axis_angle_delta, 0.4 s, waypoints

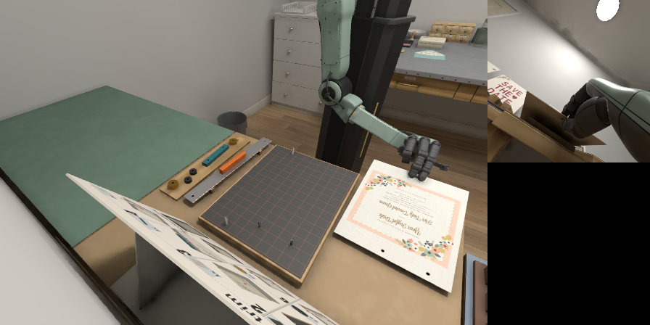R 157 501 44, 85 48 -22, 19 11 98, 0, tips 19 47 148, 30 62 150, 9 63 149, -13 49 73. Base. Camera 749 751 476, -31 -72 -62, -91 41 -4

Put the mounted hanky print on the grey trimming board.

position: 0.3 0.1 6.3; rotation: 0.53 -0.85 0.00 6.9; gripper: 0.0; thumb: 0.2 2.1 -0.9; index: -0.2 -1.1 -0.4; middle: -0.1 -1.0 -0.5; ring: 0.0 0.2 -0.4
base: 0.0 0.0 0.0
